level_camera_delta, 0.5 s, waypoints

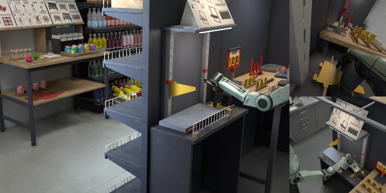R 516 732 2330, -12 97 22, 78 -5 62, 60, tips 19 13 149, 27 94 150, 5 91 150, -16 87 146. Base. Camera 755, 0 28 96, 100 -1 0

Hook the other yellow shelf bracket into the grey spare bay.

R486500482500498501485t500508500i500495500m500497499 B500500500
